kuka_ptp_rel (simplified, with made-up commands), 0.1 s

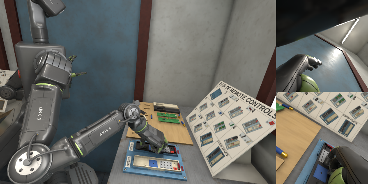R joints -28 44 34 125 35 -75 47, 344 -475 10, 12 13 -98, 77 -64 1, 23, tips 17 21 107, 17 73 108, 6 43 72, -10 40 63, -22 39 58. L joints -45 16 -17 138 6 66 -5, 218 147 264, 84 -24 49, 44 -24 -86, 96, tips 15 12 123, 21 -106 124, 4 -106 125, -13 -107 122, -28 -104 102. Torso joints 361. Base. Camera -17 -821 435, 56 76 -33, 81 -58 8

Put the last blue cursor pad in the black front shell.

R: PTP_REL {A1 0.00, A2 0.06, A3 0.13, A4 0.15, A5 0.10, A6 -0.19, A7 0.05}
R: GRIP(23.1)
